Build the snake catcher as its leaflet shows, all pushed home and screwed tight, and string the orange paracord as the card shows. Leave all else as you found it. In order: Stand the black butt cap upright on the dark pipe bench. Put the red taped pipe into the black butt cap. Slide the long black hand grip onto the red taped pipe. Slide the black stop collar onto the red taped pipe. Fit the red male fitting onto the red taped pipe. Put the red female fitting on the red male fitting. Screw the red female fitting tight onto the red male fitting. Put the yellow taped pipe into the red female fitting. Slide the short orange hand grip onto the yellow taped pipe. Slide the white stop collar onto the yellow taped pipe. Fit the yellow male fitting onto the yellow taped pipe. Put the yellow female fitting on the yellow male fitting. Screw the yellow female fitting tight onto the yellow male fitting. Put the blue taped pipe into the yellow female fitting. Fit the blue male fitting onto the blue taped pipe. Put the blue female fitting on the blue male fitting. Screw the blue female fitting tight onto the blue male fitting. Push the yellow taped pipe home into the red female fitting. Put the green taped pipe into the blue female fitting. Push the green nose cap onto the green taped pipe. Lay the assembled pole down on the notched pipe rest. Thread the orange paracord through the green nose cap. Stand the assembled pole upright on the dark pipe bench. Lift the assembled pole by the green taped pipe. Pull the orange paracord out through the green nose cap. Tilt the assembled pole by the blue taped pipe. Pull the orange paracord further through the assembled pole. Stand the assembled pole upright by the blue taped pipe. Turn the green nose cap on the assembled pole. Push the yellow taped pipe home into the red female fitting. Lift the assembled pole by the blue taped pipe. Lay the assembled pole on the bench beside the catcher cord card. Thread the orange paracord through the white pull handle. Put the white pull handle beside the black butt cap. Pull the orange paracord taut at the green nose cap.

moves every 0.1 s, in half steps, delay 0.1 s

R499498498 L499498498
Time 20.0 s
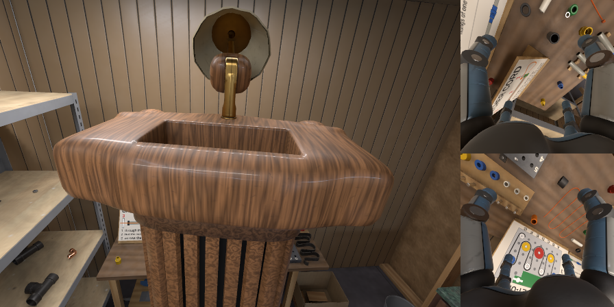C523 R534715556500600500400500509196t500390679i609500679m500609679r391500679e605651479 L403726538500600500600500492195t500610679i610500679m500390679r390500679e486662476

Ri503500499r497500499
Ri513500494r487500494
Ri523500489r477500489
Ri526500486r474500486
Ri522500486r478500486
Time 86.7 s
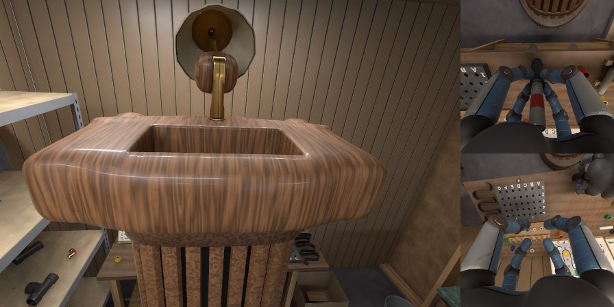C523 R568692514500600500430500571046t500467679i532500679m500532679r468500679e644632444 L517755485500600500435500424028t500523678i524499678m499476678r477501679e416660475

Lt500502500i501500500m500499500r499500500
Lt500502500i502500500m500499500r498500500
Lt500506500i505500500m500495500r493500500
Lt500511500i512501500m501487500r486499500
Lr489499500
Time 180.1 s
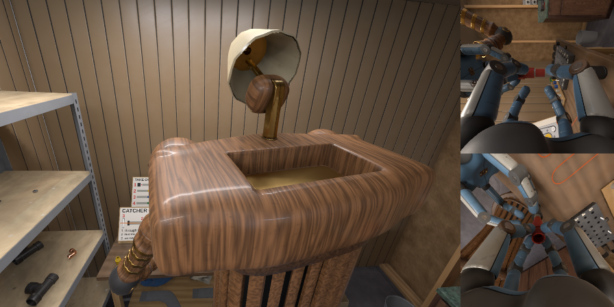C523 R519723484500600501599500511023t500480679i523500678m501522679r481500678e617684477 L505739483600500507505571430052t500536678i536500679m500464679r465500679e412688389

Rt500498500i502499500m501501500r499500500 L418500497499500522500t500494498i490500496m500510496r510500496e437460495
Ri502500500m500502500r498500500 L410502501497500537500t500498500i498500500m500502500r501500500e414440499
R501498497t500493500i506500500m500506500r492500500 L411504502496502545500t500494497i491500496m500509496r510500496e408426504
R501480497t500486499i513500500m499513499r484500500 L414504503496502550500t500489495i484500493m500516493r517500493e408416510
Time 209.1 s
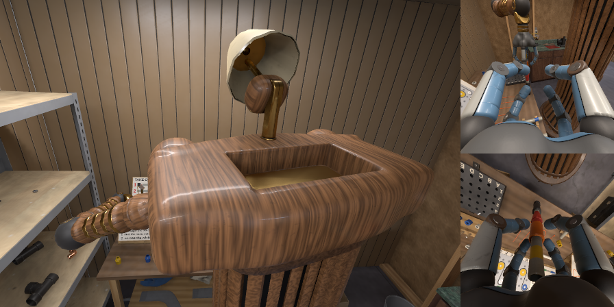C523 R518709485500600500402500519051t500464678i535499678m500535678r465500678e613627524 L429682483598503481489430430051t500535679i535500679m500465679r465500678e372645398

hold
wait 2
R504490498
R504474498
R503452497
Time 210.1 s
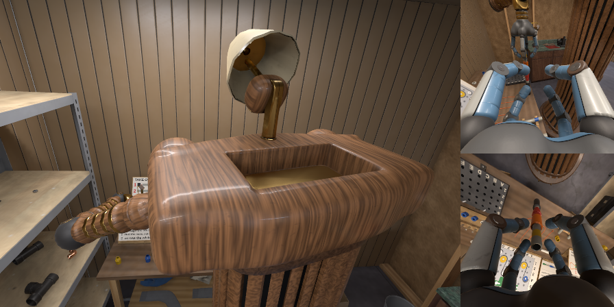C523 R518693485500600500402500519053t500464679i536500679m500536679r464500679e613619527 L429682483598503481489430430051t500535679i535500679m500465679r465500678e372645398

R528428553500506500500
R538452575499508498500
R545478587499510498500
R549496594500510500500
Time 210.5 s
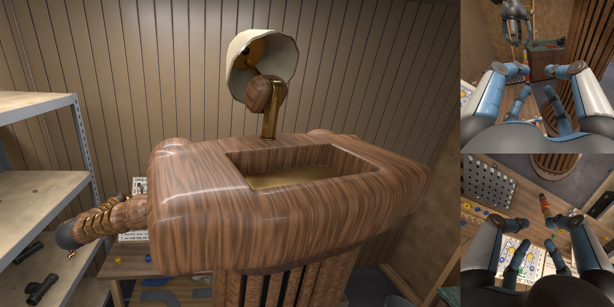C523 R523677495500600500403500523053t500464679i536500679m500536679r464500679e623608526 L429682483598503481489430430051t500535679i535500679m500465679r465500678e372645398

R549502594500510500500
R546506593500510500500e552490475
R545512592502512499500e547492477
R545520592503512501500e536502477
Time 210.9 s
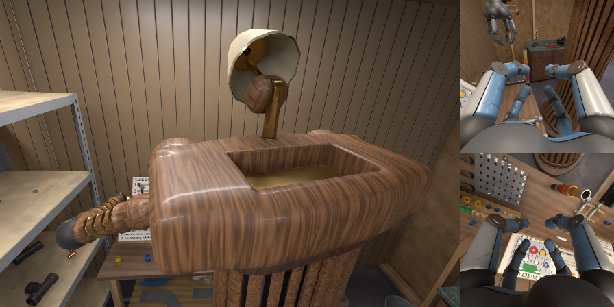C523 R533677517500600499405500530053t500464679i536500679m500536679r464500679e637606519 L429682483598503481489429430051t500535679i535500679m500465679r465500678e372645397

R544528590503510501500
R544532588502510499500
R543534586502510499500
R543536586502510499500
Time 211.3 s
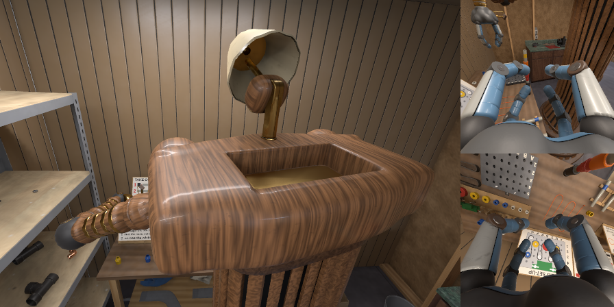C523 R544684540500600499408500539053t500464679i536500679m500536679r464500679e646608514 L429682483598503481489430430051t500535679i535500679m500465679r465500678e372645398

R543536586503510501500e501508497
R541536587504510500500
R541534587504510498500
R543534586502510499500
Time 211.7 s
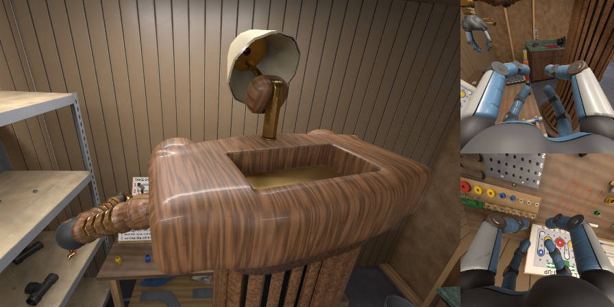C523 R552691557500600499411500545053t500464679i536500679m500536679r464500679e647610513 L429682483598503481489429430051t500535679i535500679m500465679r465500678e372645397

R541536587503512501500
R540536585503512501500e477512512
R540536585502510499500
R541534587504510498500
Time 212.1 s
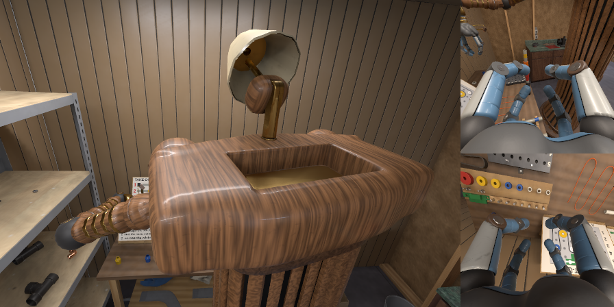C523 R562699577499600499415500552053t500464679i536500679m500536679r464500679e644613514 L429682483598503481489429430051t500535679i535500679m500465679r465500678e372645397

R538536586504510498500 L501500497
R538536586504510500500
R538534586503510501500e446514526
R540534585502510499500e438512528
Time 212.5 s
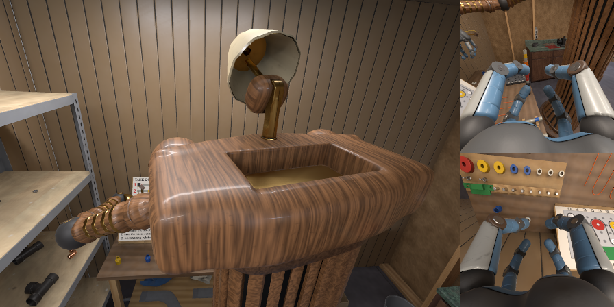C523 R572709599499600499420500559053t500464679i536500679m500536679r464500679e634618519 L429682483598503481489429430051t500535679i535500679m500465679r465500678e372645397

R537532582504510498500e430514529
R530528568504508498500
R522518549504506498500
R512512527
